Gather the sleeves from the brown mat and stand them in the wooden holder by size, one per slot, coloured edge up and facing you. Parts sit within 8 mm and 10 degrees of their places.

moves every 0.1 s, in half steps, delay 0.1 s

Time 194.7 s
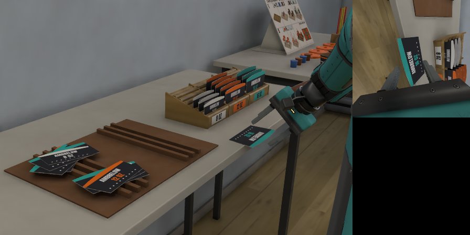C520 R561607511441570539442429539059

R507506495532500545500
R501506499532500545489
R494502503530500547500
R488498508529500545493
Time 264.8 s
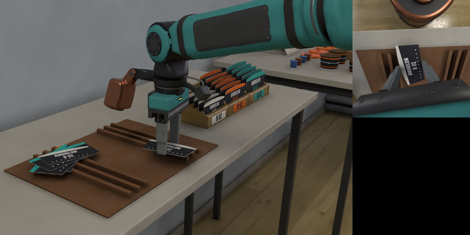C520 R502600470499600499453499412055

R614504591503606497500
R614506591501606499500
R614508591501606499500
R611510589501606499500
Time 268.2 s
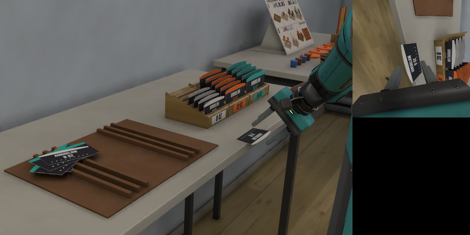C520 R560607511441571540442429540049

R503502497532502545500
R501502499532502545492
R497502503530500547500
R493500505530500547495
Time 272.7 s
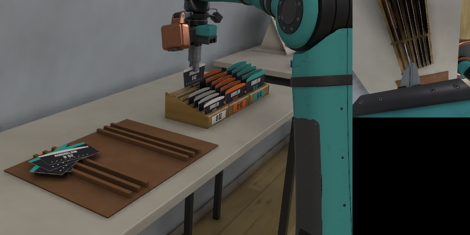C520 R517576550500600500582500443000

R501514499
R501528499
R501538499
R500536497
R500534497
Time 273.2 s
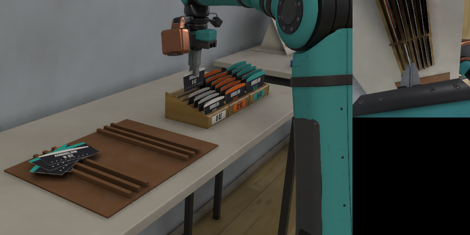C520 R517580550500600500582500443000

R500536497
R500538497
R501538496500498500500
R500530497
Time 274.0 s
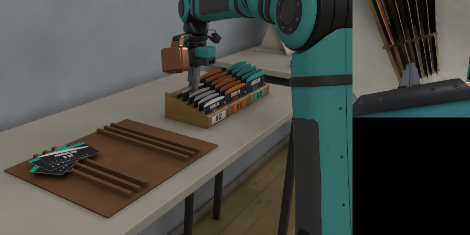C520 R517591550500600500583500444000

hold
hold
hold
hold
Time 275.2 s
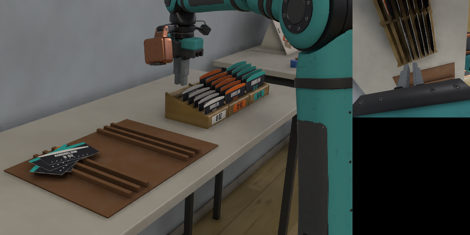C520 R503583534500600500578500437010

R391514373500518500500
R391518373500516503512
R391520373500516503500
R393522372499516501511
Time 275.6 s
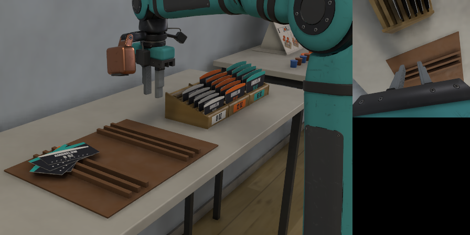C520 R485586513501600501571500430032

R391524373499516501500
R391526373499516501510
R393530374499516501500
R393532374499518501507
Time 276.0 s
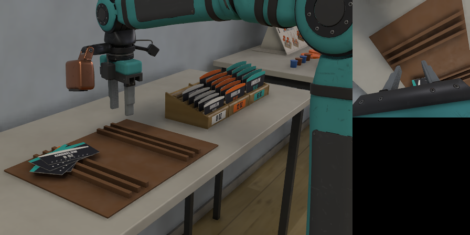C520 R469590495501600500565500424053

R394536376499518501500
R399536383500518503500
R414538399500514503500
R433538419499510501500
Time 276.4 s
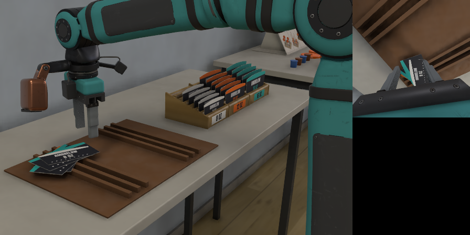C520 R452596475501600501557500418060

R458534448
R478528474499502501500
R493516490
hold
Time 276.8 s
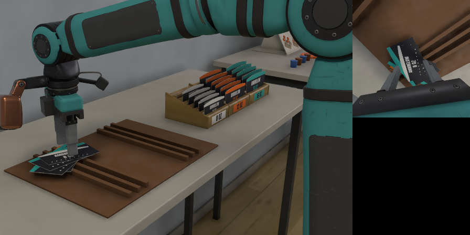C520 R444602467501600500554500416060

hold
hold
R501506499
R501512499
R501514499
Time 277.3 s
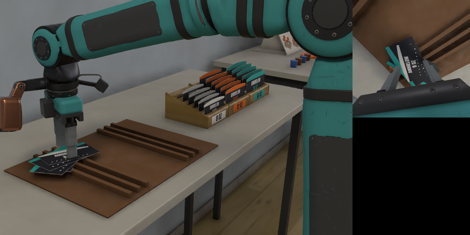C520 R444602467500600500554500416060

R500510500
hold
hold
R503500500
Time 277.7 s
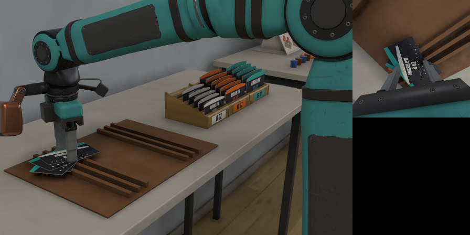C520 R444605467500600500554500416060

R503498500500500500492
hold
R501498499500500500492
hold
hold
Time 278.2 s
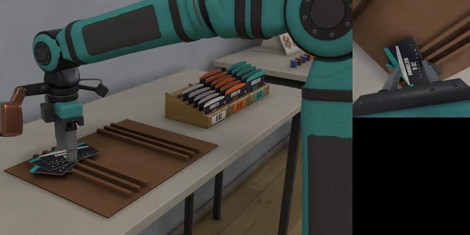C520 R444605467500600500554500416055

hold
R501492499
R506484500
R526472507500506500500
R553466516500516500500
R587470526500542500500
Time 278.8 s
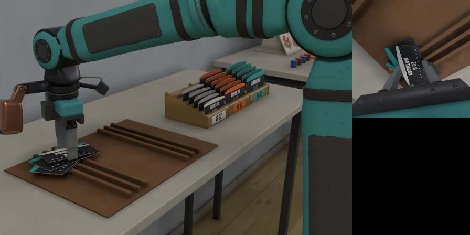C520 R446602468500600500553500415055

R610478533500568500500
R622488536500588500500
R623492537501598499500
R628496538501602499500
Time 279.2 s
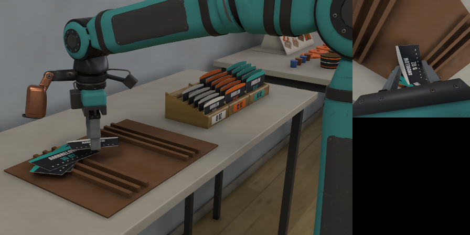C520 R461599472500600499524499403055

R632498540501602499500
R636500541501600499500
R641500542501600499500
R643502545501600499500
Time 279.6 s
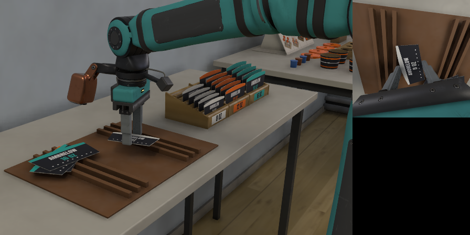C520 R482599479499600499466499406055

R645504546501600499500
R644506550503598497500
R641506553503598497500
R638508556501598496500
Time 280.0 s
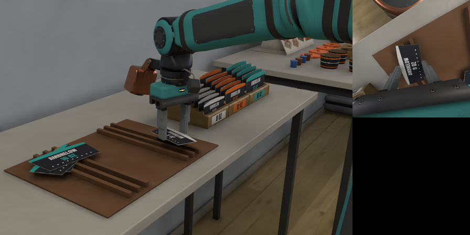C520 R506600487499600499420499440055

R637508558500600497500
R630510560500600497500
R626512561501602499500
R622514566501600499500
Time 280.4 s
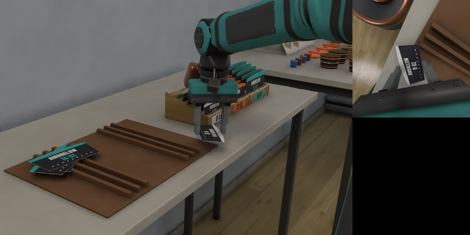C520 R531602498499600499400499500055

R619516568500596497500
R608518566500576497500
R593520558501552496500
R567524542
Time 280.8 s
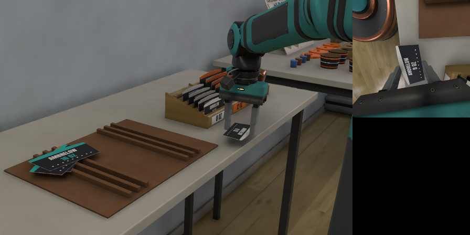C520 R547604507499600499411499546055

R545526528501512499500
R523522513501504499500
R510516507
R503508500
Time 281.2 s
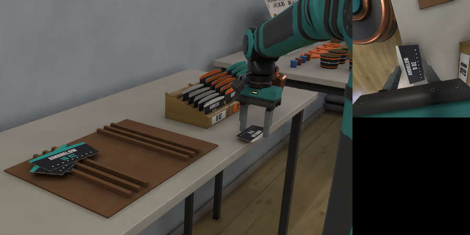C520 R557608513500600500418500557055

R501502499500500500510
hold
hold
hold
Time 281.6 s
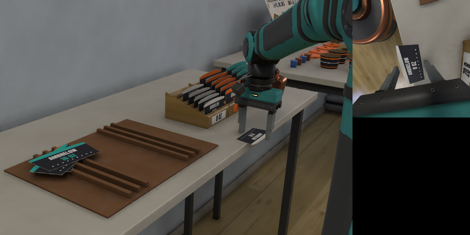C520 R557610514500600500418500557065

R500498497
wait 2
R500492497506500508500
R503488497512500516500
R504484496521500527500
R504484496526500537500
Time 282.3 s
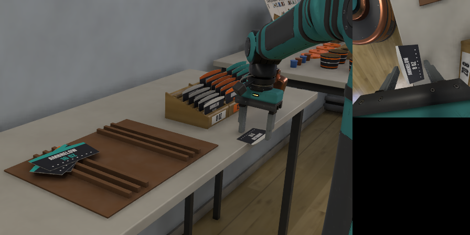C520 R557609514496600502418496557065

R505486494529500543500
R508490491532500545500
R511492491532500545500
R512494490533502544495
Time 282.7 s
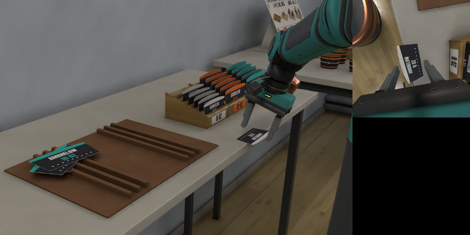C520 R558607513474595517421469554065

R514496491532502545500
R512498490532502545495
R511500491532500545500
R511500491532500545494
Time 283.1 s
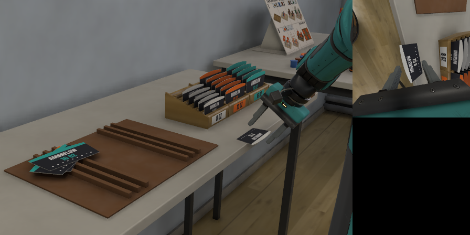C520 R559607512451581533434441546055

R508502494532500545500
R507502495532500545494
R503504497532500545500
R501502499532500545492
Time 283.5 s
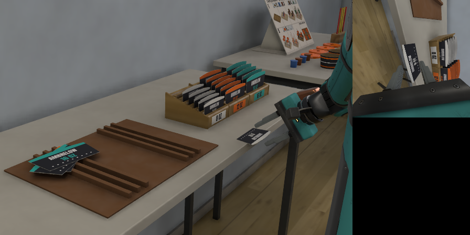C520 R561608511433558546452419533043

R496502502532500545500
R492500506530500544495
R490498507527500538500
R490496507520502532500
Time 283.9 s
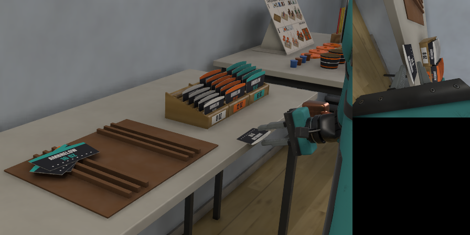C520 R560608511421531554474405517030

R494496503512502519500
R497496500506500511470
hold
R500498497
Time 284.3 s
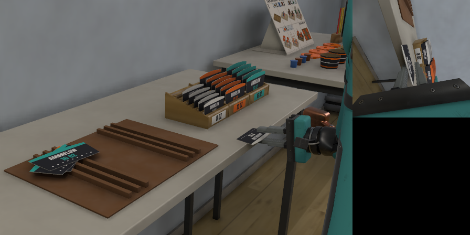C520 R559608512418514556488401508001

R500498497500500500500
hold
hold
R500486497
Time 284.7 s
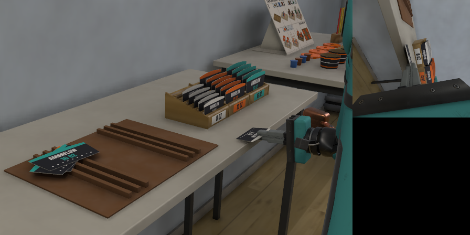C520 R559608512418514556489401508000

R497472500501500496500
R488446508506496479500
R478428518514492456500
R469424525524484432500
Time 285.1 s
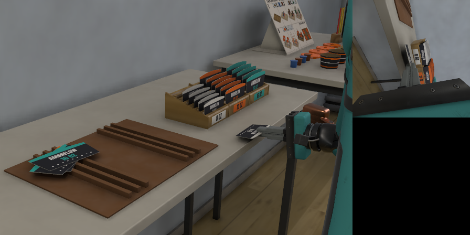C520 R558605513419516556486401507000

R466430528533476419500
R466440531540468415500
R466446531542462416500
R463450534540456418500
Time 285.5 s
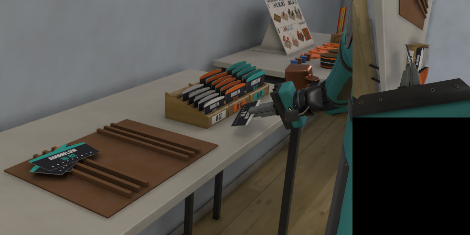C520 R553593518424541551447416488000

R460452534538450421500
R458452537535446423500
R456454539534440425500
R454456539531436428500
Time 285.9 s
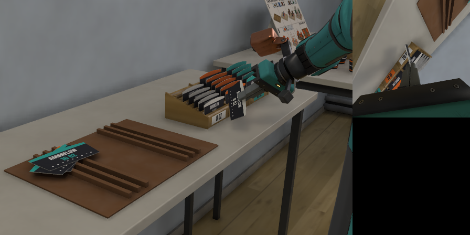C520 R546586524436564543424454454000

R452458540525432431500
R451460542521428433500
R449462543517424434500
R447464543513420439500
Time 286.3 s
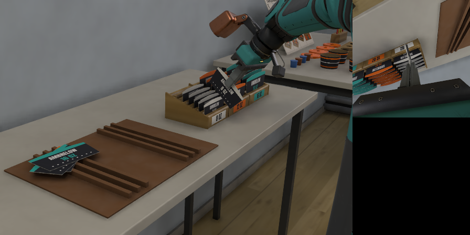C520 R537578532454583531442498419000

R447466543507418442500
R449470543503416446500
R449474543499414448500
R449478540495410452500
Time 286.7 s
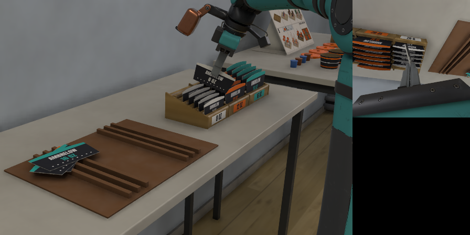C520 R528573539474595518489515402000

R451482539492408455500
R453486536490406461500
R458490534490404469500
R458496534492404479500
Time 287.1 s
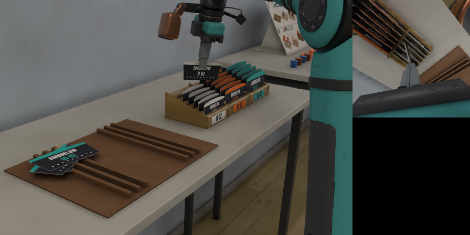C520 R521571545491599506538509408000

R460504534495408487500
R469514525497434494500
R481522515
R493518505499488499500
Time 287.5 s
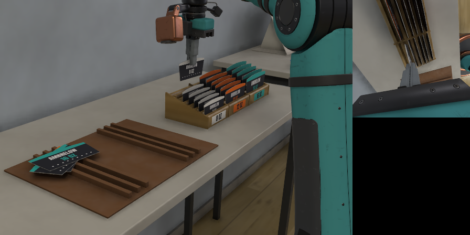C520 R514572551500600500579501439000

hold
R500500497
hold
hold
R500512497
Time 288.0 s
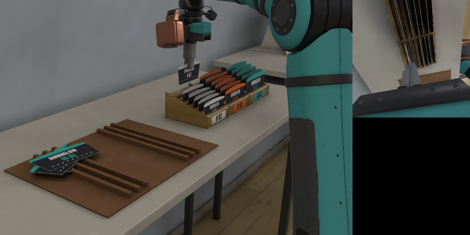C520 R513574552500600500582500443000

R500526497
R500536497
R500536497
R501536499
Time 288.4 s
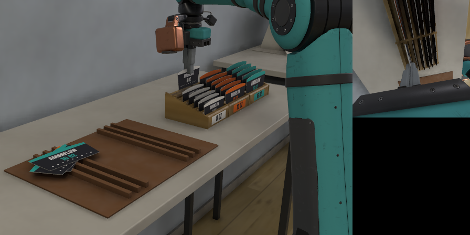C520 R513579552500600500582500443000

R501536499
R503538497
R500536497
R501528496
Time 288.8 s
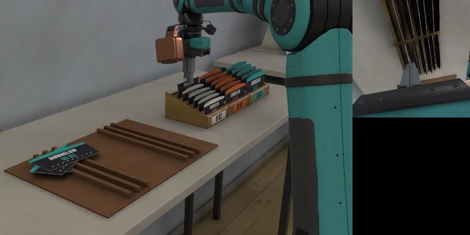C520 R513585552500600500582500443000

R500520497
hold
R500502497501500501510
hold
